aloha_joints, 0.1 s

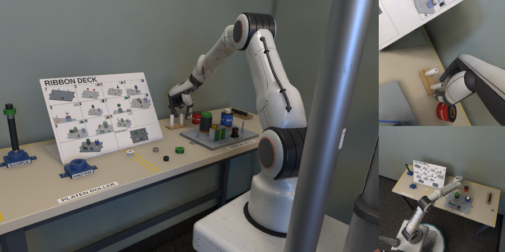R joints 29 37 79 26 38 -90, 756 -311 58, 10 -27 -96, 94 35 1, 19, tips 21 38 177, 22 95 178, 9 61 105, -14 57 94, -30 56 84. Torso joints 428. Base. Camera -204 604 450, 67 -67 -32, -70 -71 5
[0.511, 0.645, 1.375, 0.451, 0.663, -1.571, 0.14, 0.021, 0.038, 0.177, 0.022, 0.095, 0.178, 0.009, 0.061, 0.105, -0.014, 0.057, 0.094, -0.030, 0.056, 0.084, 0.428, 0.000, 0.000, 0.000]

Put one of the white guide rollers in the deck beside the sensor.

[0.511, 0.645, 1.375, 0.451, 0.663, -1.571, 0.08, 0.021, 0.043, 0.177, 0.022, 0.089, 0.178, 0.009, 0.062, 0.105, -0.014, 0.057, 0.094, -0.030, 0.056, 0.084, 0.428, 0.000, 0.000, 0.000]
